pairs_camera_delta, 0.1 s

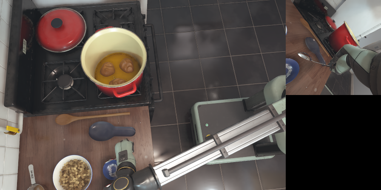R -56 219 890, 24 12 96, -32 -93 20, 0, tips 14 40 124, 25 49 125, 6 53 125, -11 43 56. Camera 1059, 1 -29 -96

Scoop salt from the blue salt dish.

position x=-15 y=+18 z=+28 rotation rx=+18.1 ry=-5.0 rz=-15.0 thumb thumb_x=+2 thumb_y=+18 thumb_z=-7 index index_x=-4 index_y=-9 index_z=-4 middle middle_x=-1 middle_y=-8 middle_z=-4 ring ring_x=+0 ring_y=+0 ring_z=+0
